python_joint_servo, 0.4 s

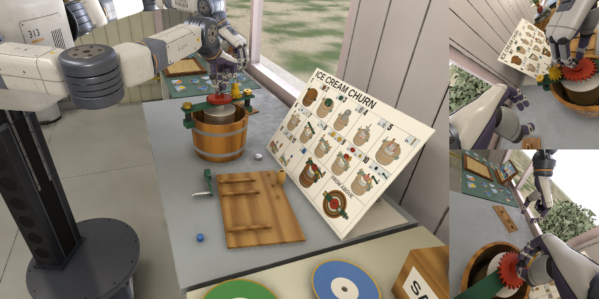R joints 88 10 -84 79 88 -53 -3, 570 141 1001, 3 7 -100, 33 94 8, 10, tips 15 35 124, 23 61 125, 6 59 126, -10 41 61, -21 40 56. L joints 108 66 -107 99 91 -51 10, 591 319 1012, 0 0 -100, -91 41 0, 34, tips 15 -22 124, 24 -71 125, 6 -71 126, -10 -40 66, -22 -39 59. Torso joints 674. Base. Camera 724 -758 1341, -13 84 -53, 99 15 0
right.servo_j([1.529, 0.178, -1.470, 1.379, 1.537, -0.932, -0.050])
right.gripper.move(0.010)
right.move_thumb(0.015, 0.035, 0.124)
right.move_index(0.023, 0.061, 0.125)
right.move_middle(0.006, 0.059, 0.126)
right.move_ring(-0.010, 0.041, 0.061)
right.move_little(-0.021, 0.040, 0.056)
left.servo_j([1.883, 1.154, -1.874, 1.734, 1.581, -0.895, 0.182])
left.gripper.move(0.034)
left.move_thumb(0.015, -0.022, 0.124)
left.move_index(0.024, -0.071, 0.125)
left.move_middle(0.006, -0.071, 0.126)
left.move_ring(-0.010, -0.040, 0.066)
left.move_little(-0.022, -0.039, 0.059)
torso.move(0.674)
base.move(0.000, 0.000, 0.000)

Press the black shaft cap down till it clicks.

right.servo_j([1.527, 0.181, -1.499, 1.381, 1.540, -0.904, -0.050])
right.gripper.move(0.000)
right.move_thumb(0.014, 0.039, 0.123)
right.move_index(0.023, 0.059, 0.125)
right.move_middle(0.006, 0.055, 0.124)
right.move_ring(-0.010, 0.042, 0.060)
left.servo_j([1.880, 1.154, -1.875, 1.734, 1.579, -0.892, 0.183])
left.move_thumb(0.015, -0.022, 0.125)
left.move_little(-0.021, -0.039, 0.059)
torso.move(0.675)
